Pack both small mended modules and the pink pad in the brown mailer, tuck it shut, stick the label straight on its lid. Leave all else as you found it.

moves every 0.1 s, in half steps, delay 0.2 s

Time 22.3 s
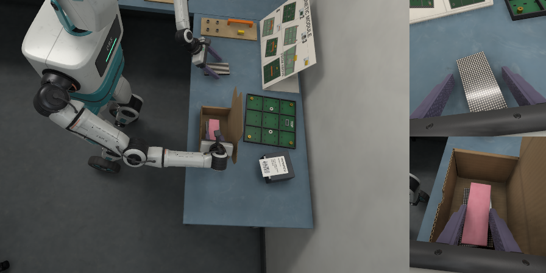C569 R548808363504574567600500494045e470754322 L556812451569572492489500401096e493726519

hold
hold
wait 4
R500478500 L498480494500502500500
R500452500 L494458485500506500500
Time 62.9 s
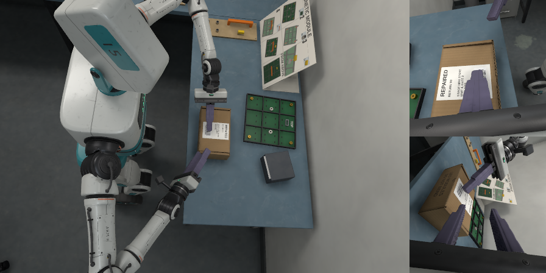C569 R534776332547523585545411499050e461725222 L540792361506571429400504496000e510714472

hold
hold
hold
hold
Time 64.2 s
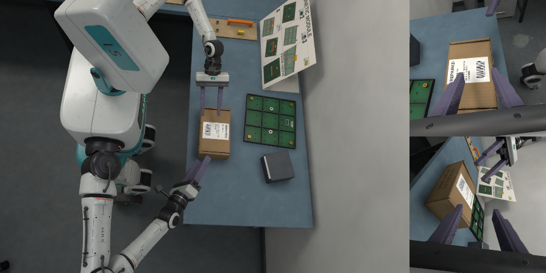C569 R533776324548523585545411499060e456721221 L541779376505571429400504497060e499712482

L511466588
L509474572
L505482550
L503492526
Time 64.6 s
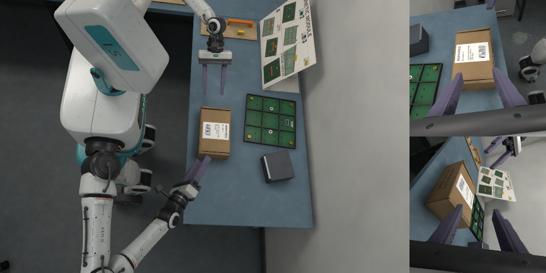C569 R533776324548523585545411499060e456722221 L543772396506571429400504496060e483713491

hold
hold
hold
hold
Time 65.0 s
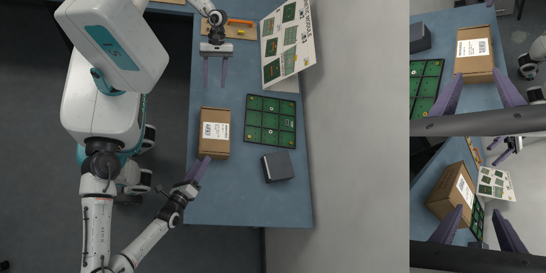C569 R533776324548523585545411499060e456722221 L543770401505571429400504497060e479713492

hold
hold
hold
hold
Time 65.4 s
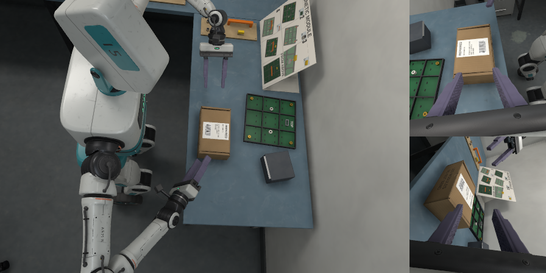C569 R533776324548523585545411499060e456722221 L543770401505571430400504497060e479713492

hold
hold
hold
hold
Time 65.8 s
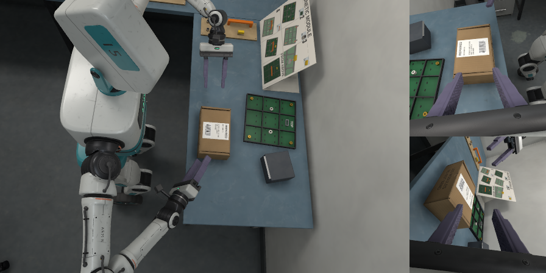C569 R533776324548523585545411499060e456722221 L543770401505571430400504497060e479713492

done
